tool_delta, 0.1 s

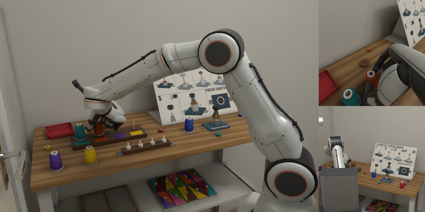R -260 463 1035, -49 80 35, 59 1 81, 17, tips 24 40 154, 24 92 156, 9 64 89, -15 61 80, -31 59 72. Base. Camera 1378, -1 34 94, 100 2 0

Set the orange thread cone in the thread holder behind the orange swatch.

R498499502500500500485t501509497i501491497m500500500r500500500l501499500
